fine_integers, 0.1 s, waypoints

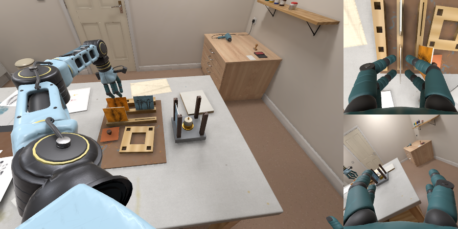R 424 -168 246, 72 68 -16, 57 -70 -43, 112, tips 19 -66 131, 19 66 131, -19 66 131, -19 -66 131. L 364 694 149, 11 -9 -99, -63 -78 0, 18, tips 19 17 131, 19 -17 131, -19 -17 131, -19 17 131. Base. Head 45 45. Camera 110 59 623, 51 50 -70, 70 -71 0
42446,-16784,24596,-19317,-3007,-13710,11170,1857,-6584,13116,1857,6569,13122,-1857,6569,13122,-1857,-6569,13122,36446,69377,14912,29104,-10300,2020,1800,1878,1728,13065,1857,-1692,13075,-1857,-1672,13111,-1857,1696,13098,0,0,0,7803,7789

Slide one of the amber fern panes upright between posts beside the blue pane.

42434,-16845,24608,-19302,-3006,-13718,11170,1857,-6583,13117,1857,6567,13123,-1857,6567,13123,-1857,-6567,13123,36446,69377,13912,29103,-10325,2013,1785,1880,1639,13059,1857,-1699,13070,-1857,-1681,13106,-1857,1620,13088,-11,56,-9,7792,7787
